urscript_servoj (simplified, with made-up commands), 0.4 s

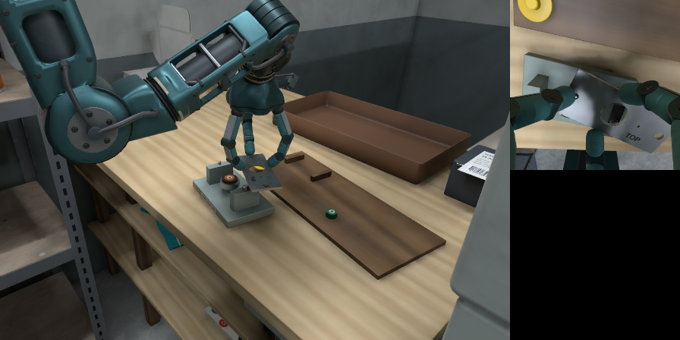R joints 11 4 113 39 -100 119, 416 3 94, 0 0 -100, -47 -88 0, 47, tips 0 -29 151, 29 17 153, -29 17 153. Torso joints 826. Base. Camera -3 -459 407, 59 65 -48, 75 -67 2
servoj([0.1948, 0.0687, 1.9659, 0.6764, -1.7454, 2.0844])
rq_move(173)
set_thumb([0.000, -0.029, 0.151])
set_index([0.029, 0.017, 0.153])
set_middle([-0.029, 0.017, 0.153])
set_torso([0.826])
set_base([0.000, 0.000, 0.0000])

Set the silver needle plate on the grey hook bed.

servoj([0.0646, 0.0346, 1.9910, 0.7075, -1.8020, 2.0114])
rq_move(199)
set_thumb([0.000, -0.026, 0.150])
set_index([0.019, 0.011, 0.149])
set_middle([-0.018, 0.010, 0.149])
set_base([0.000, 0.000, -0.0002])
